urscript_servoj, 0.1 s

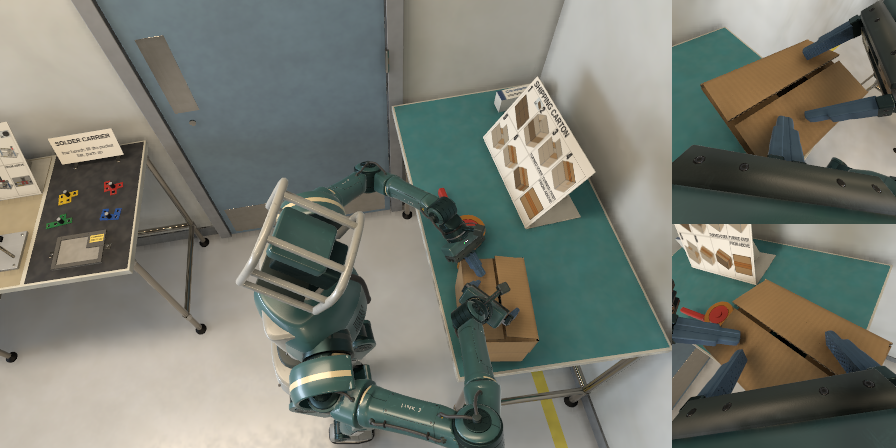R joints 111 29 -121 116 -131 39 74, 498 -12 218, 56 43 -70, 62 -79 1, 110. L joints 46 44 -47 117 -113 62 -2, 481 74 209, 40 -64 -66, -85 -53 0, 0. Torso joints 447. Base. Camera 144 -478 1468, -3 53 -85, 99 -13 -11
servoj([1.9344, 0.5102, -2.1091, 2.0244, -2.2837, 0.6794, 1.2970]) # right
rq_move(0) # right
servoj([0.7997, 0.7660, -0.8149, 2.0334, -1.9658, 1.0792, -0.0360]) # left
rq_move(255) # left
set_torso([0.447])
set_base([0.000, 0.000, 0.0000])

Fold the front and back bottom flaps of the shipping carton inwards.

servoj([1.9306, 0.5021, -2.1100, 2.0146, -2.2733, 0.6806, 1.2987]) # right
servoj([0.7992, 0.7651, -0.8180, 2.0267, -1.9687, 1.0813, -0.0374]) # left
